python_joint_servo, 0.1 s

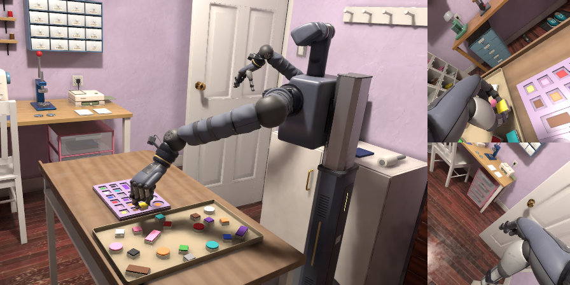R joints 84 44 -55 111 -117 102 -124, 540 -184 313, 0 0 -100, 100 0 0, 96, tips 15 -12 123, 21 106 124, 4 106 125, -13 107 122, -28 104 102. L joints 77 123 -103 101 52 -54 84, 183 744 70, 0 0 -100, -8 -100 0, 11, tips 15 -28 124, 15 -64 126, 6 -44 64, -10 -41 57, -21 -41 52. Torso joints 664. Camera -648 1389 616, 63 -72 -30, -74 -67 8
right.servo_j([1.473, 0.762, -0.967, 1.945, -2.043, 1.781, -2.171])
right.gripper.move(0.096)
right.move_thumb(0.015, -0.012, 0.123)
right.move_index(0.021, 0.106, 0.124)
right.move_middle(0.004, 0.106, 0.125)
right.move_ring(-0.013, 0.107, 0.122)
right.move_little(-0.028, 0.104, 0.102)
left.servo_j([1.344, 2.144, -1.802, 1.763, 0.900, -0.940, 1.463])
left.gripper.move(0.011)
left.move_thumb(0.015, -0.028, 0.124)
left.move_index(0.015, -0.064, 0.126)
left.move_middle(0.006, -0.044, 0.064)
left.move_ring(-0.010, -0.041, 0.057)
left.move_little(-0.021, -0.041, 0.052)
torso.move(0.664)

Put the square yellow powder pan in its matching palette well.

left.servo_j([1.339, 2.029, -1.786, 1.669, 0.931, -0.905, 1.406])
left.gripper.move(0.000)
left.move_thumb(0.016, -0.040, 0.121)
left.move_index(0.017, -0.053, 0.122)
left.move_middle(0.006, -0.045, 0.063)
left.move_little(-0.021, -0.042, 0.051)
